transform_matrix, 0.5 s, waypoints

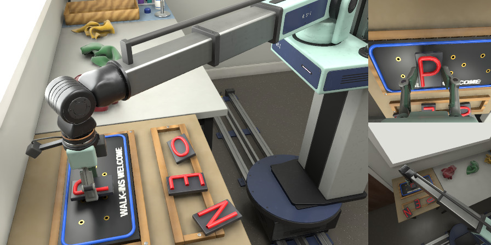R 817 424 852, 1 -4 -100, 0 -100 4, 55. Camera 718 991 1398, -16 -80 -58, -98 21 -1
matrix: 1.000 0.000 0.006 0.817 0.000 -0.999 -0.041 0.424 0.006 0.041 -0.999 0.852; gripper: 0.055

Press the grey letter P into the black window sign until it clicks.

matrix: 1.000 -0.001 0.007 0.817 -0.001 -0.999 -0.041 0.423 0.007 0.041 -0.999 0.841; gripper: 0.042
